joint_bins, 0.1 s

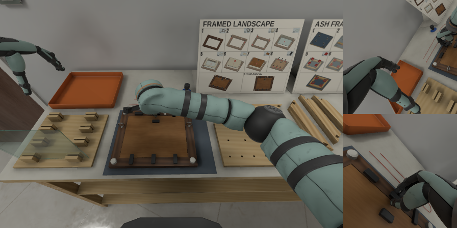R joints 78 18 -63 89 69 -112 116, 532 63 883, 0 0 -100, 100 -1 0, 13, tips 12 27 105, 18 53 105, 3 53 105. L joints 58 100 -24 119 120 -82 50, 459 317 1102, 0 0 -100, -95 30 0, 81, tips 13 10 103, 18 -89 104, 3 -89 105. Torso joints 212. Base. Head 0 41. Camera 162 2 1328, 63 0 -78, 0 -100 0

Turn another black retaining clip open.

128 128 128 128 128 128 128 60 128 127 128 128 128 128 128 129 128 128 128 128 128 128 128 128 255 128 128 128 128 128 128 128 128 128 128 128 128 128 128 128
